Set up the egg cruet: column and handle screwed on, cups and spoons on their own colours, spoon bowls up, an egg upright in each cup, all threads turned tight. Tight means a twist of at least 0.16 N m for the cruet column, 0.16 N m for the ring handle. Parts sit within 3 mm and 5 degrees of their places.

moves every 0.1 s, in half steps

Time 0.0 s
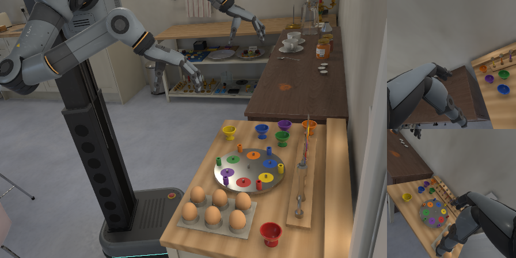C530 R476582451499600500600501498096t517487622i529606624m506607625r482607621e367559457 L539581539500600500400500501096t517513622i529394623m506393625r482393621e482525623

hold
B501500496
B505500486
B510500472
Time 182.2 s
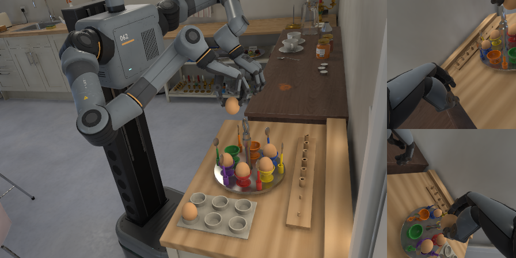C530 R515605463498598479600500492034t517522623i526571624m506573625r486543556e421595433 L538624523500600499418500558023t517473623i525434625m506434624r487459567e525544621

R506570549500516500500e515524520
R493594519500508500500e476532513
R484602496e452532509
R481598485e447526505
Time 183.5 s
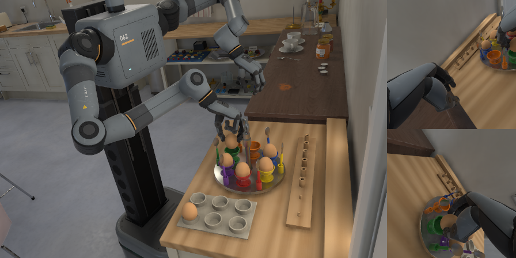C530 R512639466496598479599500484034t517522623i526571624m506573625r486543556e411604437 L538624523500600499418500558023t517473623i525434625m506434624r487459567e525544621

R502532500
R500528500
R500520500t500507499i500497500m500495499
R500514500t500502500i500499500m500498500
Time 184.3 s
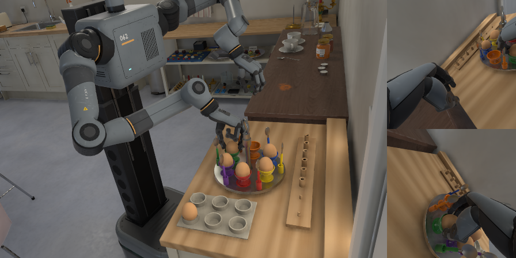C530 R512646466496598479599500484037t517520624i526572624m506575625r486543556e409606439 L538624523500600499418500558023t517473623i525434625m506434624r487459567e525544621

Rt500494500i501506500m500505500r500499502
Rt500494500r500499505
Rr500497506
R500496500t500498500i500502501r500498506
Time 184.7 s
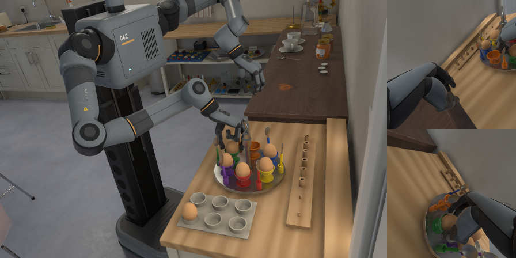C530 R512646466496598479599500484049t517514624i526578624m506580625r487541561e410606439 L538624523500600499418500558023t517473623i525434625m506434624r487459567e525544621

R500474500r500499505
R501450502t500498500i500503500m500502499r500500504
R508426518500496500500t500496500i500505500m500504500
R514408533500490500500t500496500m500504500e544476489
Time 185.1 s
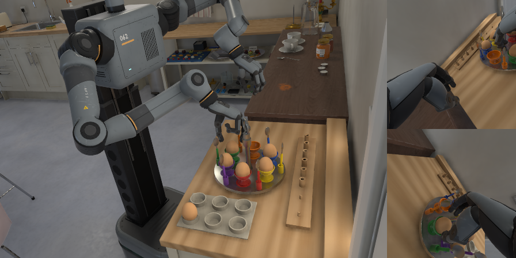C530 R513637468497598479599500485053t517512624i527581625m506582624r487540566e412604438 L538624523500600499418500558023t517473623i525434625m506434624r487459567e525544621

R517398531500488500500
R515396514500488500500
R506402485502486500500
R497408454502486500500
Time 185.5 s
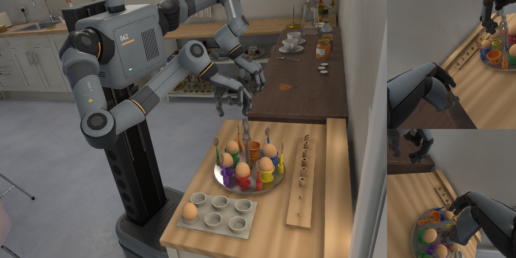C530 R516615471499598479600500495058t517510624i527584625m506584625r487540566e420598435 L538624523500600499418500558023t517473623i525434625m506434624r487459567e525544621

R486432424500488500500
R476458407500488500500
R468484399500486502500
R462498398500486500500
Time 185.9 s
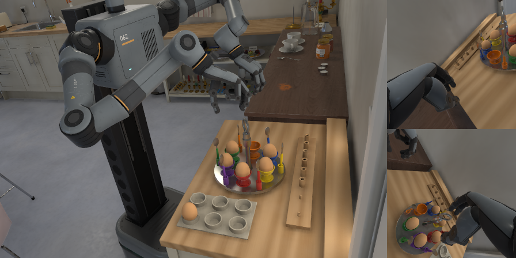C530 R511605452501598479600500505058t517510624i527584625m506584625r487540566e410591428 L538624523500600499419500558023t517473623i525434625m506434624r487459567e525544622

R458512398500488500500
R455522402500488500500
R451532407500488500500
R448540411500490500500
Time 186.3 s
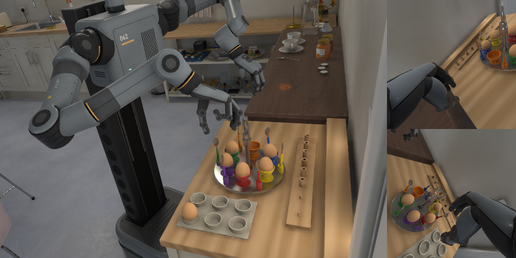C530 R502609431503598480599500515058t517510624i527584625m506584625r487540566e392588426 L538624523500600499419500558023t517473623i525434625m506434624r487459567e525544622

R445548416500494500500
R443552424
R441560431
R441566440
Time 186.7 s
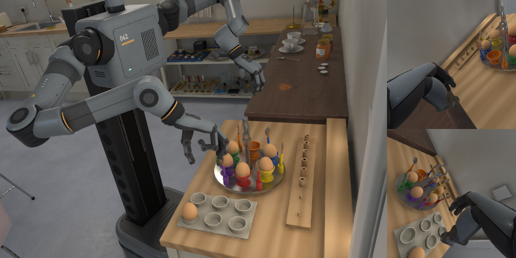C530 R489620414504598480598499518058t517510624i527584625m506584625r487540566e377586429 L538624523500600499419500558023t517473623i525434625m506434624r487459567e525544622

R440574454
R440578466500500502500
R449570483
R460556496
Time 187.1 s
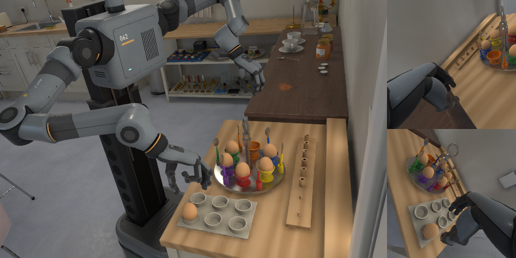C530 R477636406504598480598500518058t517510624i527584625m506584625r487540566e367586434 L538624523500600499418500558023t517473623i525434625m506434624r487459567e525544621

R479534503
hold
hold
hold
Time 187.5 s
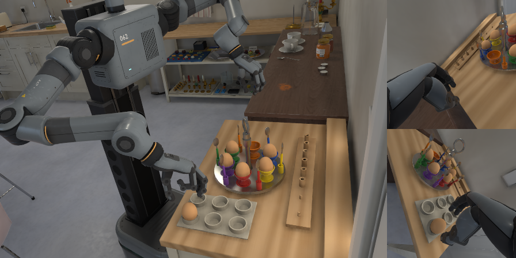C530 R474640407503598480598500518058t517510624i527584625m506584625r487540566e364587435 L538624523500600499418500558023t517473623i525434625m506434624r487459567e525544621

hold
R500514500
R500530498498498500500
R502542499
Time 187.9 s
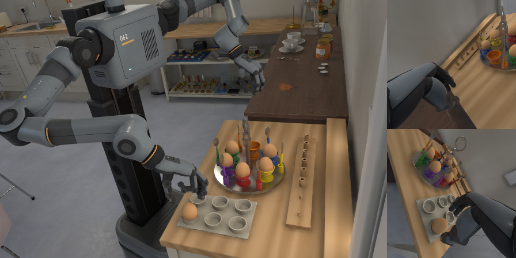C530 R474643407503598479598500518058t517510624i527584625m506584625r487540566e365588436 L538624523500600499418500558023t517473623i525434625m506434624r487459567e525544621

R502548500t500504500i500498500m500497500
R500544500t500509500i499493500m500491500
R498532500t500513500i499489500m500488500
R500516502t500511500i499488500m500488500
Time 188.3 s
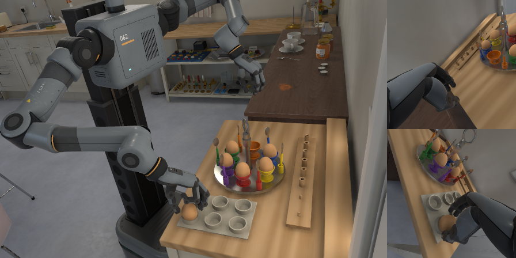C530 R474652407504598479598500519044t517517624i526578625m506577625r487540566e366592437 L538624523500600499418500558023t517473623i525434625m506434624r487459567e525544621

R500506500t500509500i499489500m500494500
Rt500497500m500499500
Rt501502499i500499499m500498499
Rt501507499i500498499m500496499r500501498
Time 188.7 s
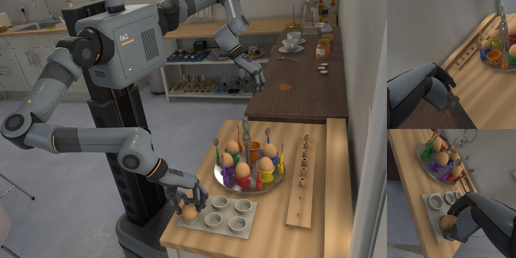C530 R474653407504598479598500519036t516518624i526570625m506572625r487540566e366593437 L538624523500600499418500558023t517473623i525434625m506434624r487459567e525544621

Rt501507499i500500499m500497499r500500497
Rt501507499
Ri500498500r500500497
Rt500508499i500496500m500495499r500500497
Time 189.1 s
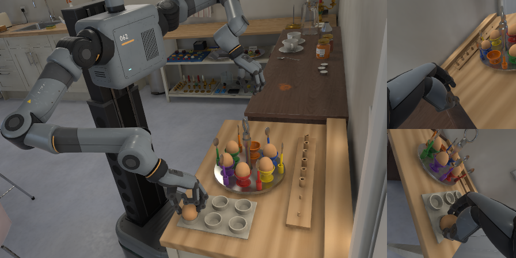C530 R474653407504598479598500518035t517520624i526572625m506572625r487540563e366593437 L538624523500600499418500558023t517473623i525434625m506434624r487459567e525544621

hold
R500496500r500500497
R505478503i500496499
R514454510r500501497
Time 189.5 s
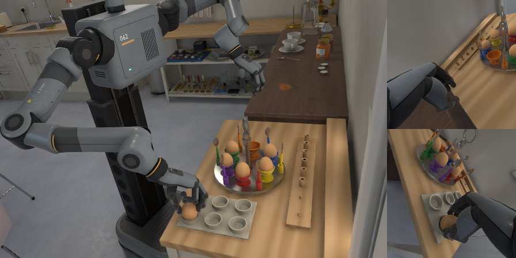C530 R475652407504598479598500518034t516520624i526570625m506571625r487540560e366592437 L538624523500600499418500558023t517473623i525434625m506434624r487459567e525544621

R531434522
R546426537t501509498
R554424549t501510498m500495498r500501499
R554424555t501511498i500496499m500494498
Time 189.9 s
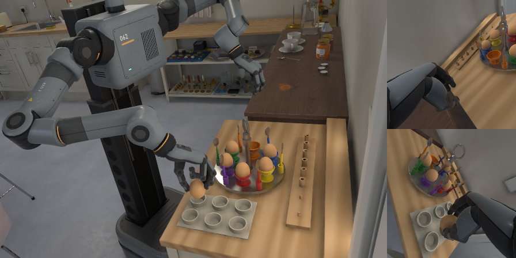C530 R483637414504598479598500518034t516520623i526570625m506571625r487541558e371591434 L538624523500600499418500558023t517473623i525434625m506434624r487459567e525544621

R553426561500498500500t501511498i500495499r500501499
R549430566500494500500r500501499
R546434571502490499500
R544438577502486499500
